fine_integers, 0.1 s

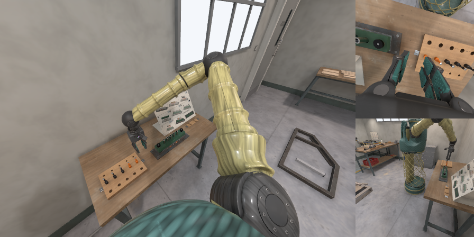R 617 -184 985, -1 0 -100, 4 100 0, 37. Base. Camera 114 -58 1608, 57 -51 -64, -66 -75 0
61719,-18397,98492,-603,-31325,64,3743,0,0,0

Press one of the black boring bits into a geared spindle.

61906,-15370,98523,4856,-31011,-38,3447,2,0,-4
